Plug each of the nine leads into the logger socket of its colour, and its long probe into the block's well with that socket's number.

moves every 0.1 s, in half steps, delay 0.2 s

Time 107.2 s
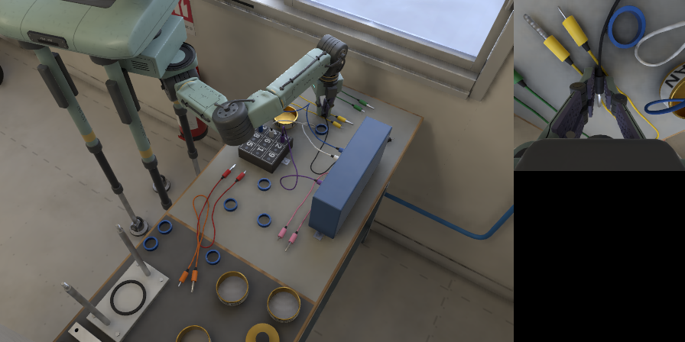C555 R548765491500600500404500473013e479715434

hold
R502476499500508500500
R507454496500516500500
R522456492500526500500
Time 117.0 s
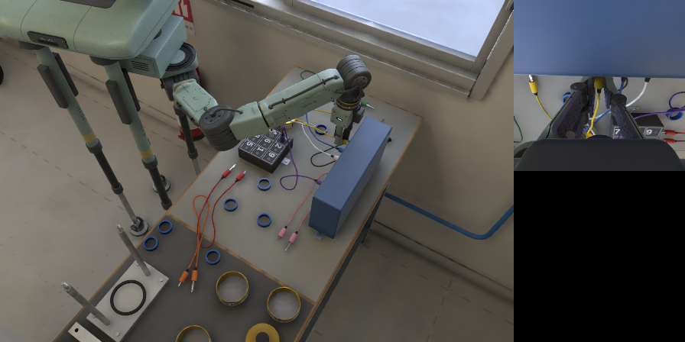C555 R555746446500600500448500415012e471714429

R518500490
R519500489497500497500
R521500487
R522500486498500494500
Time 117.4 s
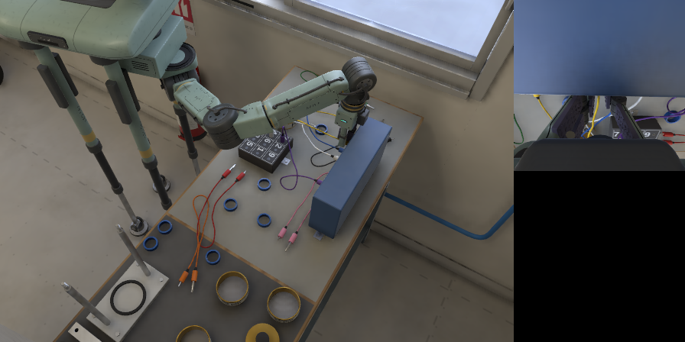C555 R558746444500600500448500415012e473715431

R519500489
R515500493
R507500496497500497500
R498500501499500498500
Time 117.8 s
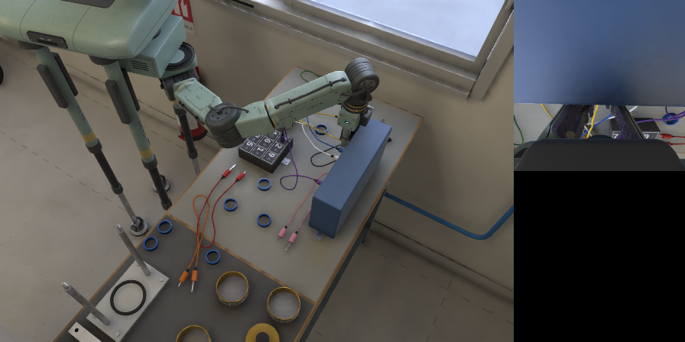C555 R559746443500600500448500414012e475715432

R498500501
R498500501
hold
hold
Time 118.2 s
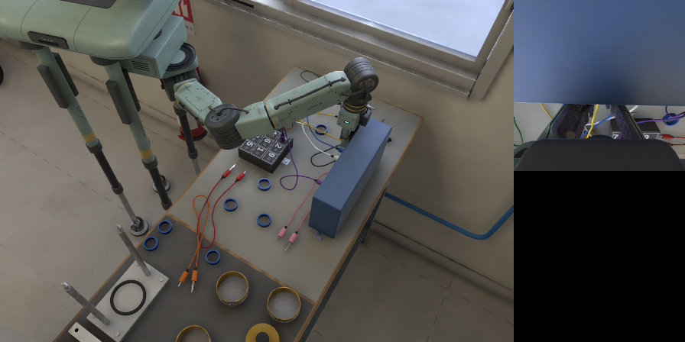C555 R559746443500600499448499414012e474715431

R498500501501500502510
R498500501501500502509
hold
hold
R500486500
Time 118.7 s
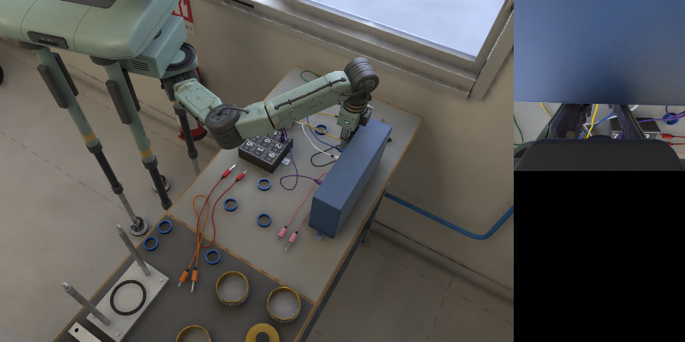C555 R559746443500600500448500414021e474715431

R500462500e502474512
R497446521500498497500
R488448557500496494500
R489468586499492493500
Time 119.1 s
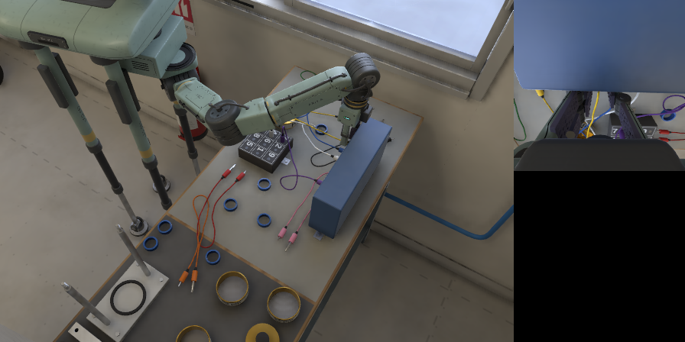C555 R559741444500600500448500414021e475713432

R498496596498490491500e502492506
R509516603499490490500e512500508
R512526600501492492500e522508510
R513536599501490492500e525512510
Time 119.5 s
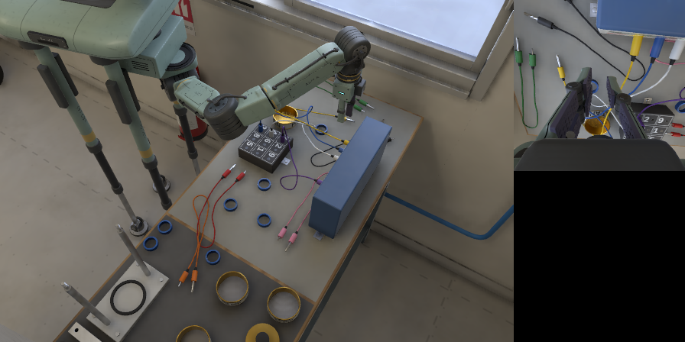C555 R557736462506600499454502411021e475709434

R513546592499490490500e528516511
R509558569499492493500e518524503
R504568533500494494500e505530490
R501558507
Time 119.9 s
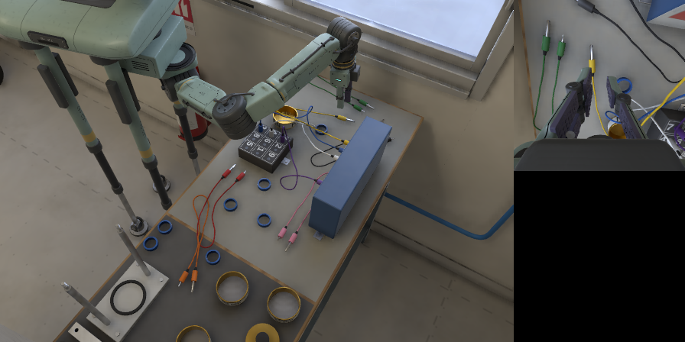C555 R560746484513599499461504408021e481712436

R500526497
hold
hold
hold
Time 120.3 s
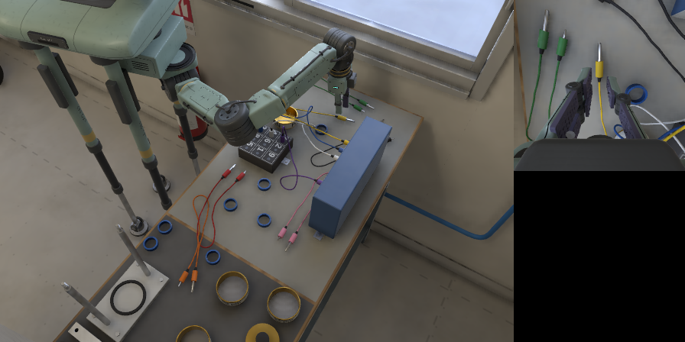C555 R560754485515599499462505408021e480716434

R500524500
R500548503500502500500
R501550502
R501542502
R500526500
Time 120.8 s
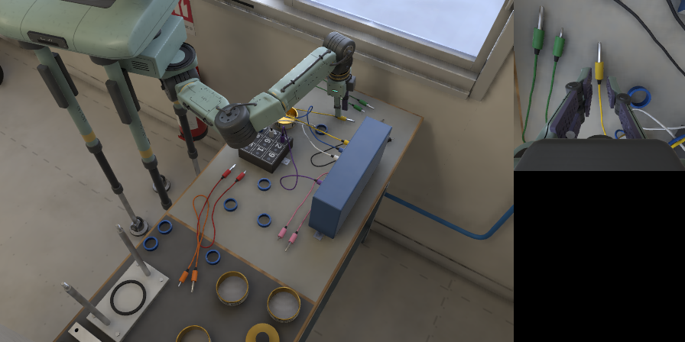C555 R560759485515599499462505408021e480719434

R500512500
R500504500
hold
R500502500500500500479
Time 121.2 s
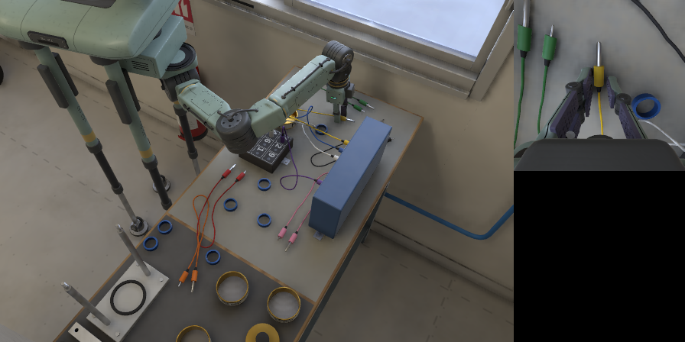C555 R560765486515599499461505408021e481722433

hold
hold
hold
hold
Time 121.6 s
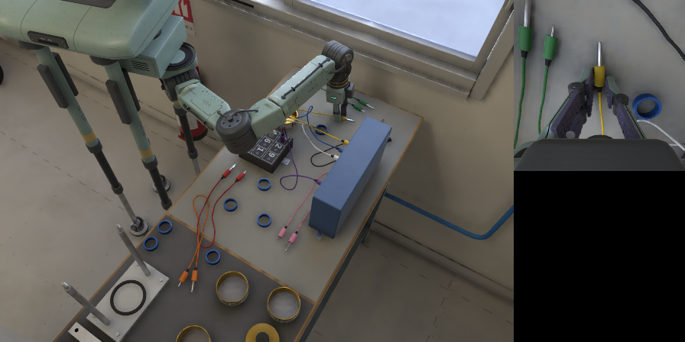C555 R561765486515599500461506408014e481722433

R500502500
hold
hold
hold
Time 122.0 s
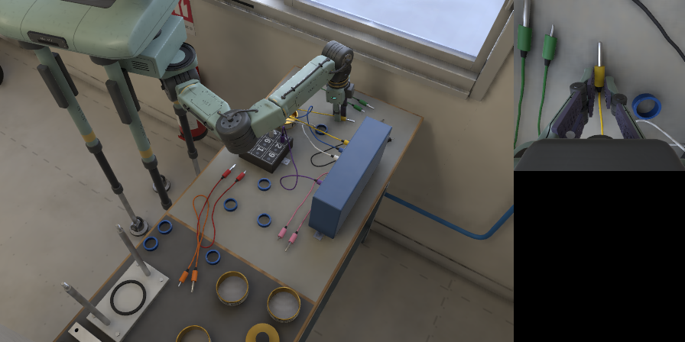C555 R560765486515599500461505408013e480722433

hold
R497468500e497476505
R496434498500502500500e494462508
R494418500505516493500e484462503
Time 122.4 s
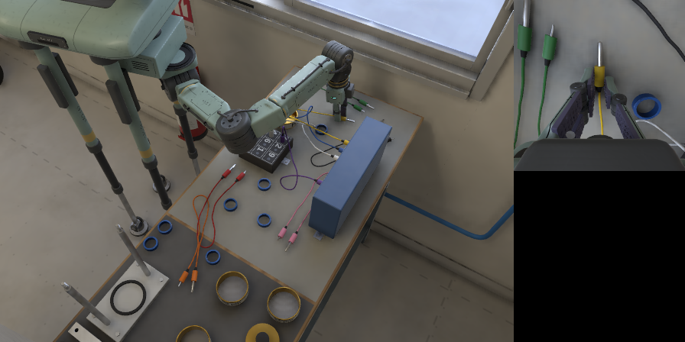C555 R560765486515599499461505408013e480722433

R496424501510530484500e475468495
R496422498513536481500e468470490
R496424498514536483500e469472492
R498426494514536483500e468474493
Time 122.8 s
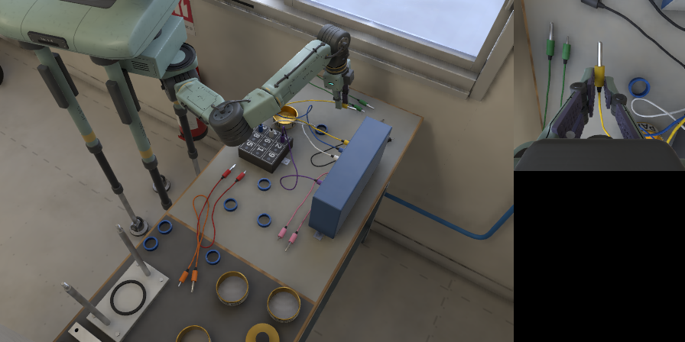C555 R559747485523597501448513415013e477715433

R498424491517536483500e468476493
R498424488518536482500e467478492
R498424486520534483500e467480492
R499426483520534483500e475492492
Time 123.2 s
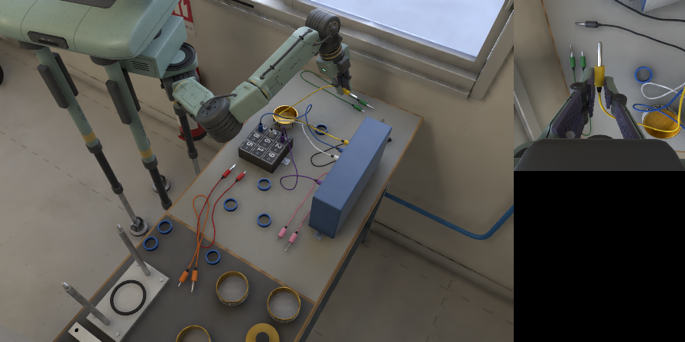C555 R559729484538592505429533438013e468707431

R497426481523534483500e487510490
R496430480523532483500e489510491
R497428479524532485500e481496493
R498426476525532484500e475488495
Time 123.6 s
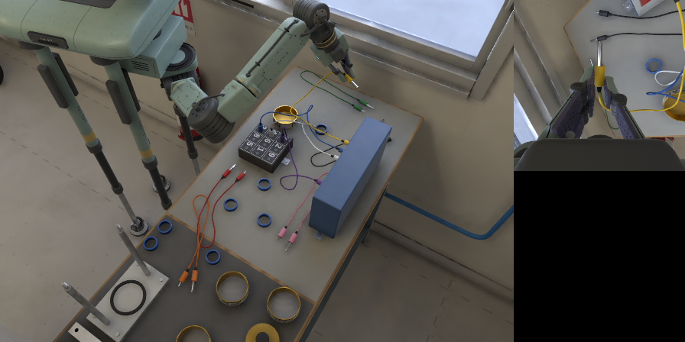C555 R558713480551586509422550464013e464707429

R495432473527530485500e469492492
R483456462527530485500
R474486451528530484500
R471522451530528485500
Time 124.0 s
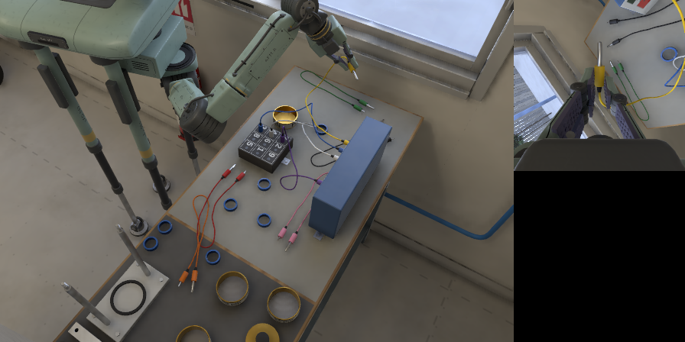C555 R557699475561578512422562490013e460706428

R471546457531526487500
R468556462532526488500
R462554464534524487500e424582470
R455546465534522487500e411572479
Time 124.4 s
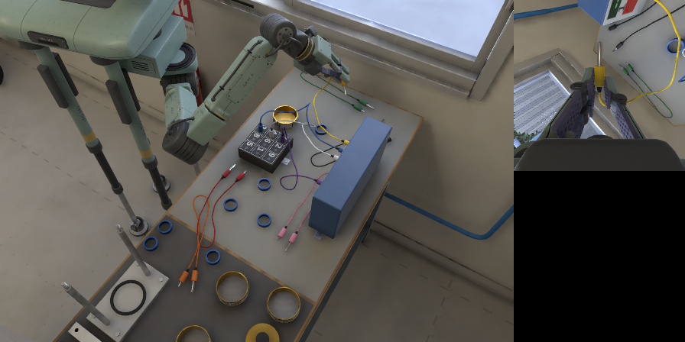C555 R550705464572568514431569521013e448717420

R447538466535522489500e410570487
R440528470535520489500
R434518472535520489500
R431510475536518490500
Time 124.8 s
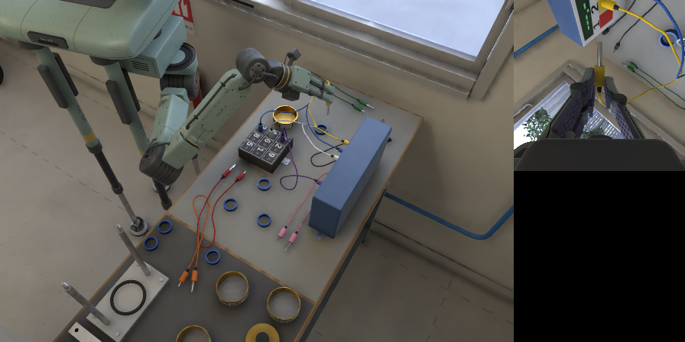C555 R540714457581556517444566550013e429734415

R430506476538518489500
R430504476538516489500e430576523
R430504476539514490500e432574529
R428502477541512489500e438578535
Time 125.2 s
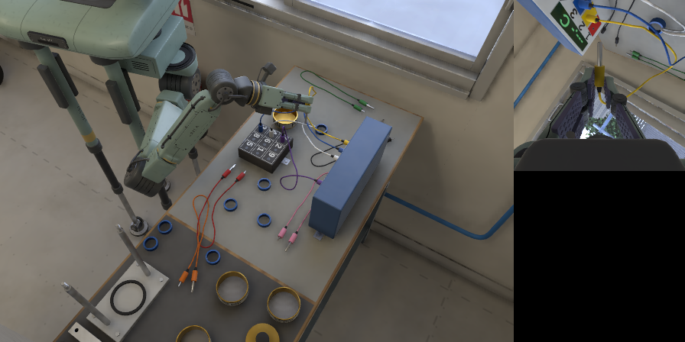C555 R525716451588543519458553574013e413752417

R430504476541512489500
R431512477541510489500
R435522479539508490500
R448538482540508492500
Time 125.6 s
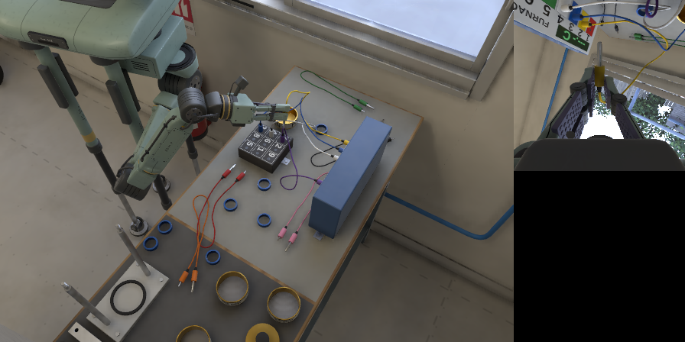C555 R509717446593529521470531590013e399770425

R461556486540506492500
R482578494529504494500
R503590500513502497500e515598579
R526578506504500499500
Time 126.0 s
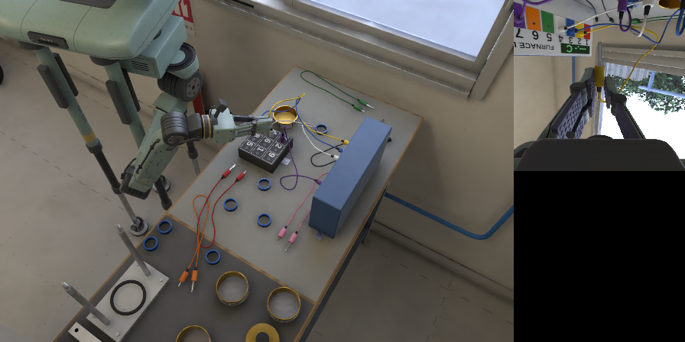C555 R498730443596514522477504597013e395798443

R539556509501500502500
R528530508
hold
R500500500
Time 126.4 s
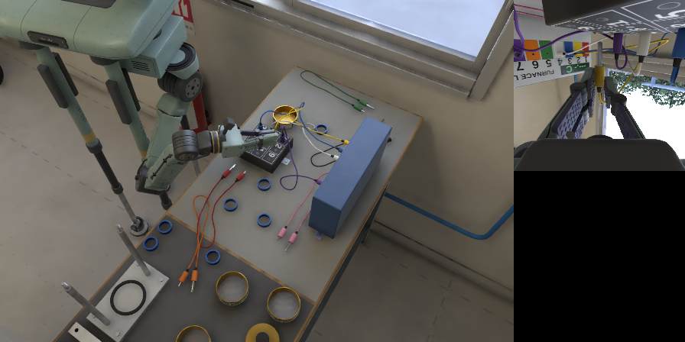C555 R504742444597513522477502597013e400809452

hold
hold
R500504500
R499510498
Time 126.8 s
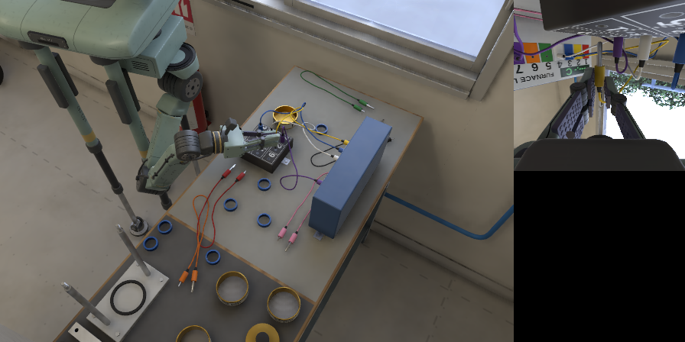C555 R504742444597514522478502597013e400809452

R500514497
R500518497
R500526500500500503500
R500536500
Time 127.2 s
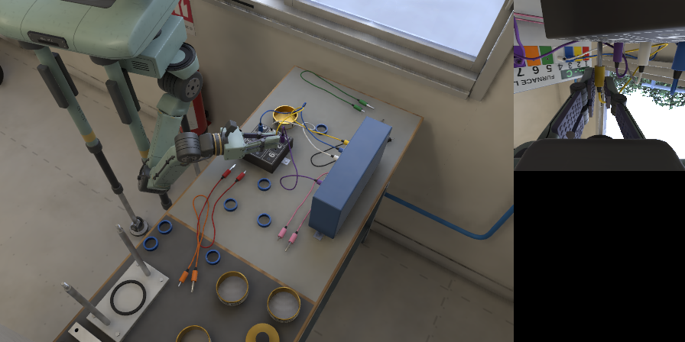C555 R504745444597514522477502597013e400811454

R500540500498500504500
R500538500e505520527
R500528500e498508513
R500516500e496500501
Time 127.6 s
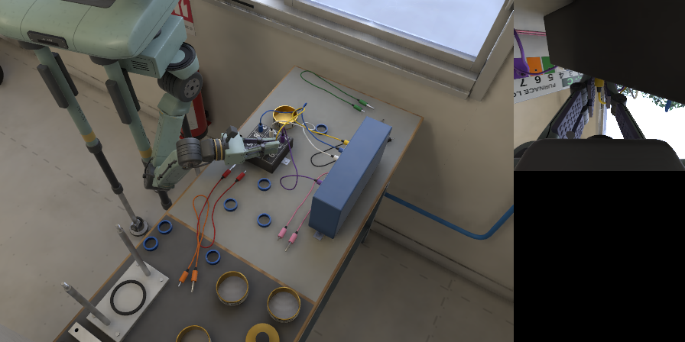C555 R504751444597514522478502597012e403816460

R500508500500498506500
R500500500501498504500
R500498500
R500498500501500502500
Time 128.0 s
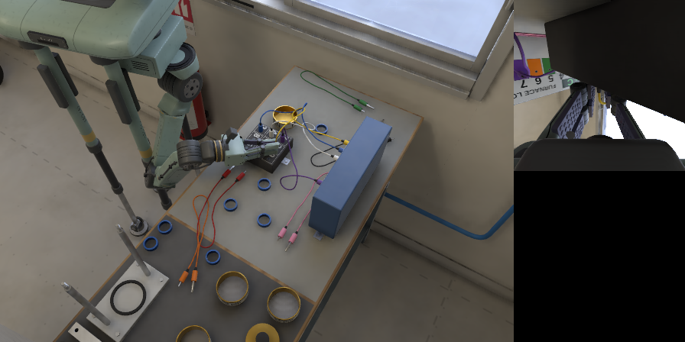C555 R504752444597514522478502597012e403817462

hold
hold
R500498500500500500510
R500498500500500500508
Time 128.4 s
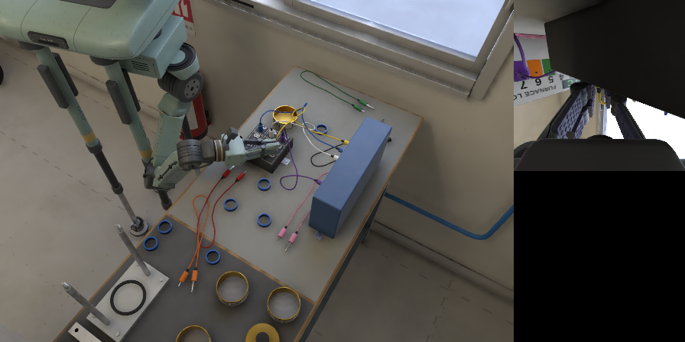C555 R504752444597514522478501597012e403817461

hold
hold
R490492498
R475476495
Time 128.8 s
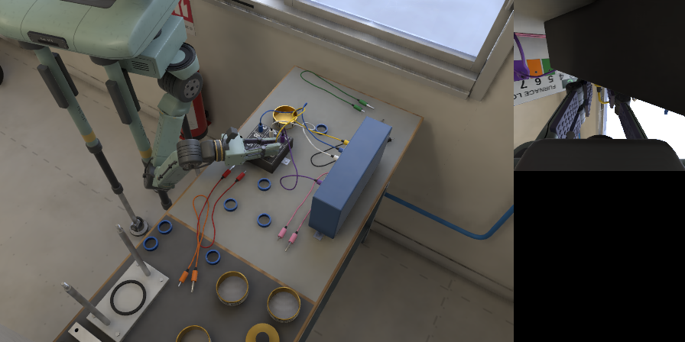C555 R504752444597514522478502597021e403817461

R471454488494498505500
R478430480485498516500
R485418476480496522500e450360385
R484416472477494525500e462348396
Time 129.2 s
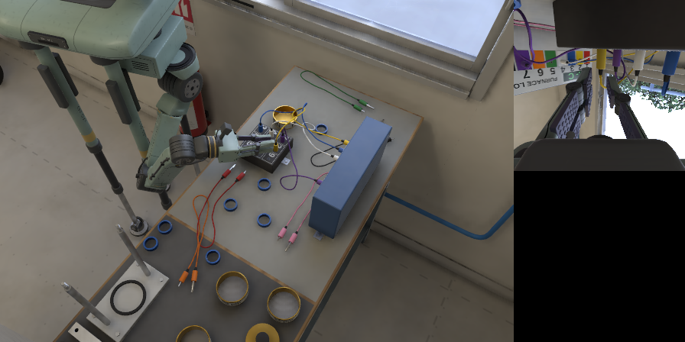C555 R500744442596518522477504597021e398811456

R476432460474494525500e476362423
R468456441474494525500e484390450
R461482426475492526500e490418469
R455504420476490528500e493434480
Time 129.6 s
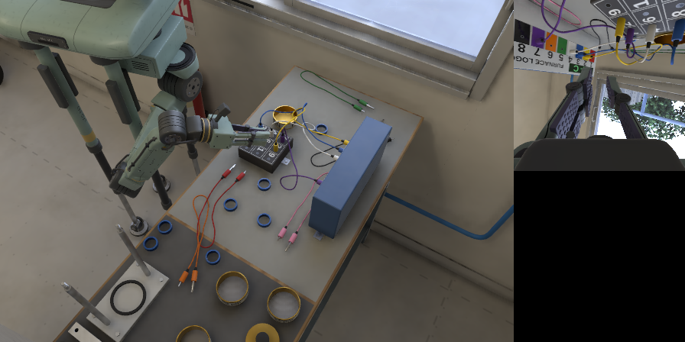C555 R495728434589540520471517594021e390781434

R454516418476490528500e491442487
R453518417476488528500
R454518418478488529500e494442490
R455520420478488529500e477420498
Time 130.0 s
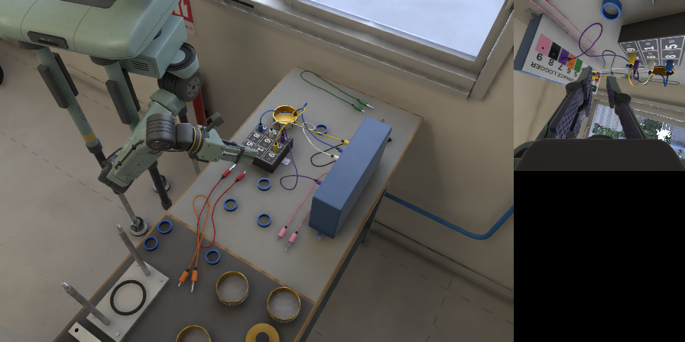C555 R484729415576563517458527587021e388762428

R455520420478486529500e467404507
R453520417479486531500
R453520417479486531500
R456522417481484530500e483382520
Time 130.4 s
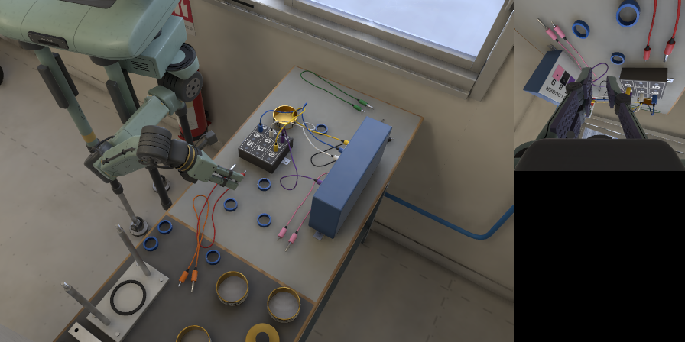C555 R476732400561578514445529578021e384748428

R454520418482484531500e482368526
R447516416482484531500e509394516
R453520417485482531500e534434497
R453520417485482531500e543456489
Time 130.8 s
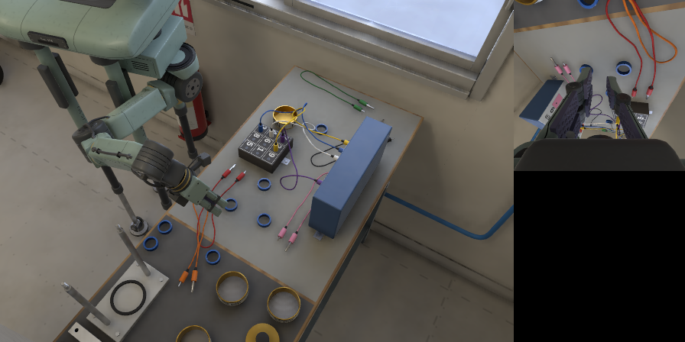C555 R464736380537592509428523565021e385722430

R454518418485482531500
R453520417486482533500
R457528419489482533500
R459538424489480533500
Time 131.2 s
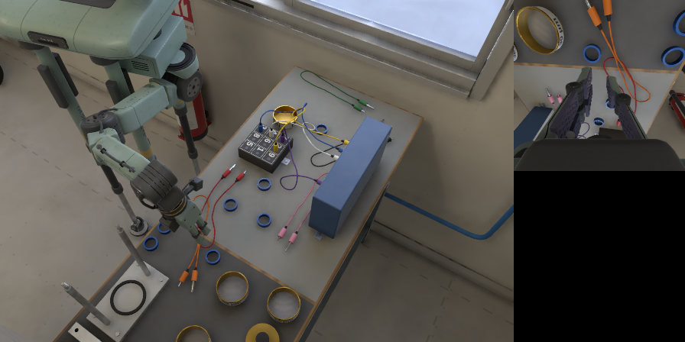C555 R456739364518598504417513554021e392716428

R469550445492482528500e534502487
R484566472494488521500e508516491
R495558491e490522495
R499532498498498504500e490512501
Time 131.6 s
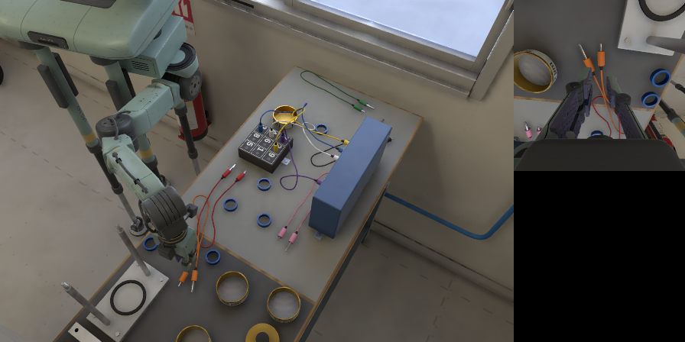C555 R448748351496600499409497542021e403715424

hold
hold
hold
R497544500
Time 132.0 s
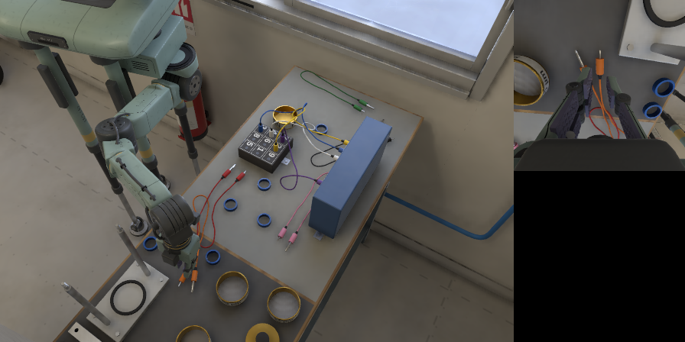C555 R448754350493600498409495541021e402717423

R494580502498500501500
R494564502
R498524501
hold
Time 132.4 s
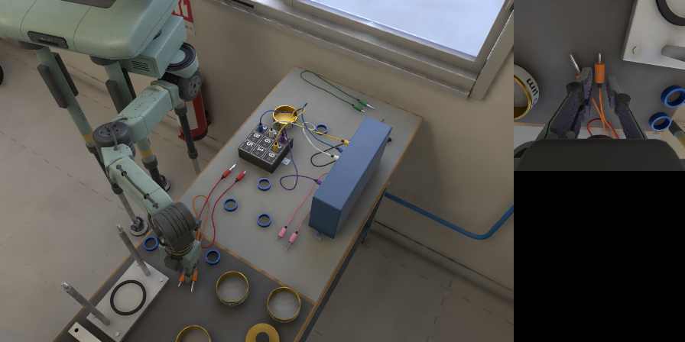C555 R447762351493600497409495541019e399722423

hold
hold
R492504488
R485504476
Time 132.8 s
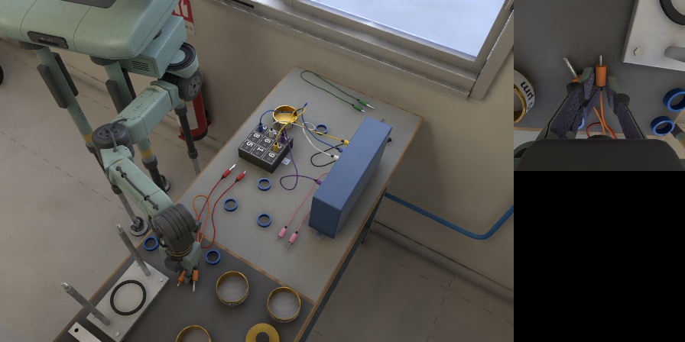C555 R447764351493600497409494541018e398723423

R487506479
R494504490
hold
R499502498
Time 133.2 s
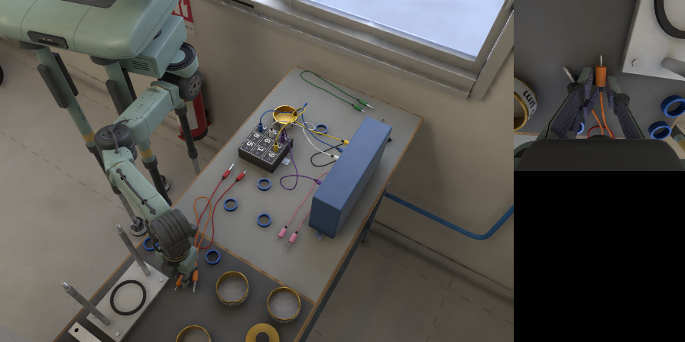C555 R445765348493600497409494541018e400724422

hold
hold
R499500496
R499500493
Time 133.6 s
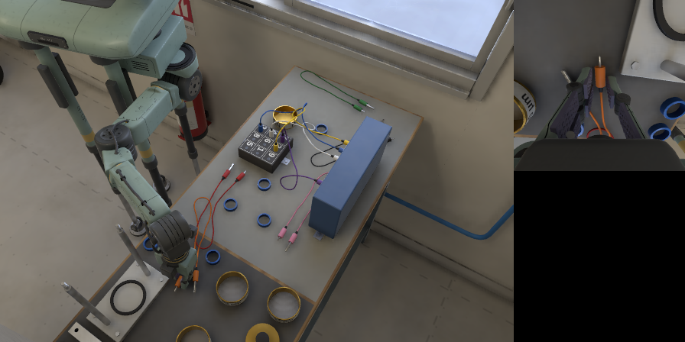C555 R445765347493600497409494541020e400724422

R499500496
hold
hold
R499500498
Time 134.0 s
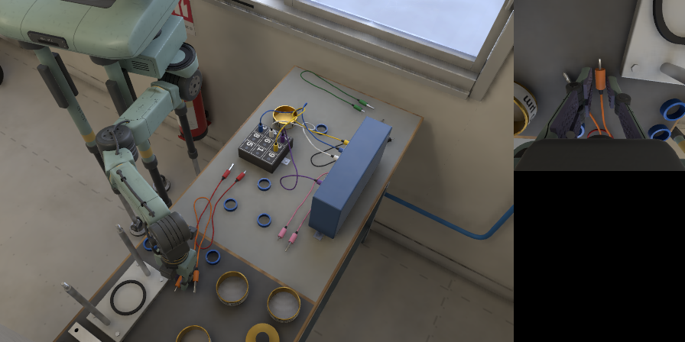C555 R444765346493600497409494541021e401724422

R497500497
hold
hold
hold
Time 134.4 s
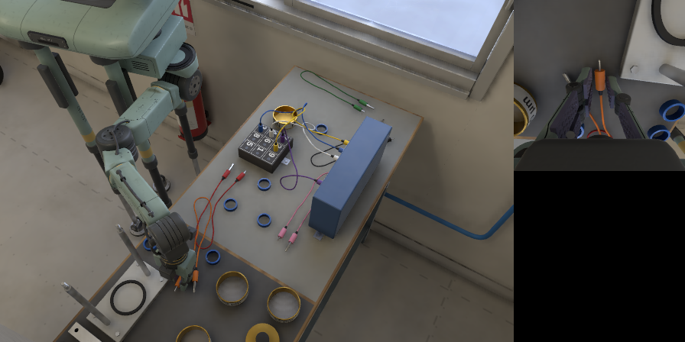C555 R444765346492600497409494541021e401724422

R497500490e507494499
R494500484e512494498
R495500488
hold
